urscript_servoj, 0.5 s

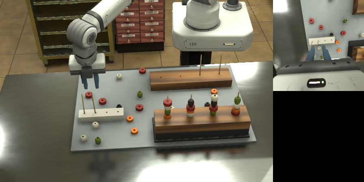R joints 34 56 44 -5 87 -39, 628 -407 1068, -14 -1 -99, -9 100 1, 26. Torso joints 554. Camera 1651 -162 1930, -75 -7 -65, -6 100 -4
servoj([0.5944, 0.9769, 0.7690, -0.0873, 1.5106, -0.6792])
rq_move(195)
set_torso([0.554])

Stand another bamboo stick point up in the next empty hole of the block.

servoj([0.5944, 0.9847, 0.7870, -0.0872, 1.4834, -0.6684])
